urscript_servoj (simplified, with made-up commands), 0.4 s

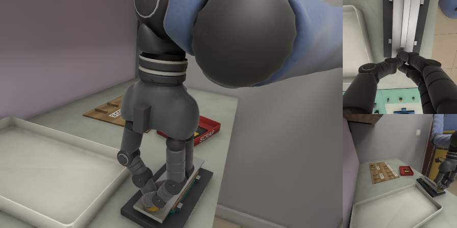R joints 42 -10 -34 52 80 -106 167, 888 41 75, 0 0 -100, -83 56 0, 0, tips 0 -4 175, 15 5 177, -15 5 177. Torso joints 931. Base. Camera 919 308 318, -16 -91 -39, -99 13 11
servoj([0.7378, -0.1750, -0.6018, 0.9092, 1.3946, -1.8499, 2.9180])
rq_move(255)
set_thumb([0.000, -0.004, 0.175])
set_index([0.015, 0.005, 0.177])
set_middle([-0.015, 0.005, 0.177])
set_torso([0.931])
set_base([0.000, 0.000, 0.0000])

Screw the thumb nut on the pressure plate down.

servoj([0.7293, -0.1498, -0.6285, 0.9571, 1.3403, -1.8835, 2.9601])
set_thumb([0.000, -0.014, 0.175])
set_index([0.015, 0.015, 0.178])
set_middle([-0.015, 0.014, 0.178])
set_torso([0.929])
set_base([0.000, 0.000, -0.0001])
